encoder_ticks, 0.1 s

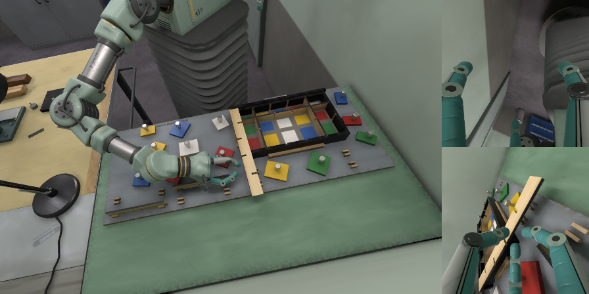R joints 10 70 -32 95 -51 38 -90, 485 -346 74, 57 70 -43, -32 -29 -90, 24, tips 0 -20 147, 17 10 146, -17 10 146. L joints 158 12 -131 131 -60 85 -41, 263 158 353, -12 39 -92, 4 -92 -39, 142, tips 0 82 147, 71 -41 147, -71 -41 147. Torso joints 384. Base. Camera 689 -552 679, -41 33 -85, 75 65 -11
2159,2845,1687,3132,1463,2478,1021,24,0,-20,147,17,10,146,-17,10,146,3850,2189,559,3540,1366,3018,1585,142,0,82,147,71,-41,147,-71,-41,147,384,0,0,2048

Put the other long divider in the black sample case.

2135,2824,1717,3114,1477,2497,941,24,0,-19,147,18,10,146,-18,10,146,3850,2189,559,3541,1366,3018,1585,142,0,82,147,71,-41,147,-71,-41,147,384,0,0,2048
